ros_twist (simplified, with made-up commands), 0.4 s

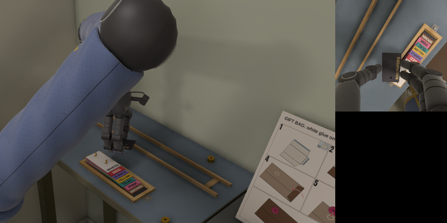R 544 -24 77, 1 -1 -100, -70 -71 0, 46, tips 0 -35 177, 15 33 178, -15 34 178. Base. Camera 90 -1007 775, 46 74 -48, 86 -51 4

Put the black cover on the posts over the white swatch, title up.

twist: {linear: {x: -0.074, y: -0.003, z: -0.002}, angular: {x: 0.01, y: 0.00, z: -0.68}}
gripper: {position: 0.043}
thumb: {thumb_x: 0.000, thumb_y: 0.000, thumb_z: 0.000}
index: {index_x: 0.000, index_y: 0.000, index_z: 0.000}
middle: {middle_x: 0.000, middle_y: 0.000, middle_z: 0.000}
cmd_vel: {linear: {x: 0.000, y: 0.000}, angular: {z: 0.000}}
